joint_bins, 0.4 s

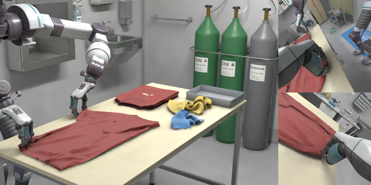R joints 97 68 -105 135 23 -66 86, 539 -233 35, 0 0 -100, 100 -1 0, 0, tips 22 54 151, 30 72 154, 5 68 153. L joints 76 75 -81 127 92 -46 -48, 439 224 20, 0 1 -100, -3 100 1, 34, tips 21 -30 154, 30 -85 154, 6 -85 154. Torso joints 471. Base. Camera 1918 -1256 764, -56 77 -29, 81 59 0

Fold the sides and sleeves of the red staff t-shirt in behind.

128 128 128 128 128 128 128 0 128 128 128 128 128 128 128 128 128 128 128 128 129 127 128 129 43 128 126 127 128 131 128 128 132 128 128 128 128 128
